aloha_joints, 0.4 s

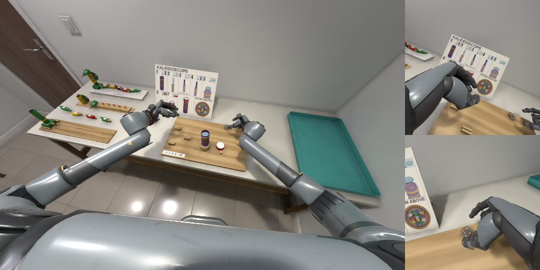R joints 22 33 -44 86 4 -40 110, 664 -124 93, 32 61 -73, 82 -56 -11, 33, tips 17 13 123, 27 80 125, 6 44 75, -13 40 67. L joints 7 59 -33 115 12 -27 112, 595 185 229, 35 -74 -57, -90 -43 0, 16, tips 17 -31 124, 25 -64 125, 6 -63 124, -13 -40 66. Torso joints 741. Base. Head 5 54. Camera 123 6 706, 58 5 -81, 9 -100 0
[0.122, 1.032, -0.582, 2.014, 0.216, -0.471, 1.954, 0.17, 0.017, -0.031, 0.124, 0.025, -0.064, 0.125, 0.006, -0.063, 0.124, -0.013, -0.040, 0.066, 0.384, 0.574, -0.772, 1.499, 0.077, -0.698, 1.924, 0.34, 0.017, 0.013, 0.123, 0.027, 0.080, 0.125, 0.006, 0.044, 0.075, -0.013, 0.040, 0.067, 0.741, 0.000, 0.000, 0.000, 0.091, 0.943]

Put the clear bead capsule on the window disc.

[0.121, 1.032, -0.581, 2.015, 0.215, -0.471, 1.954, 0.17, 0.017, -0.031, 0.124, 0.025, -0.064, 0.125, 0.006, -0.063, 0.124, -0.013, -0.041, 0.066, 0.362, 0.482, -0.733, 1.379, -0.045, -0.633, 1.999, 0.35, 0.017, 0.012, 0.124, 0.027, 0.081, 0.125, 0.006, 0.044, 0.076, -0.013, 0.040, 0.067, 0.741, 0.000, 0.000, 0.000, 0.091, 0.943]
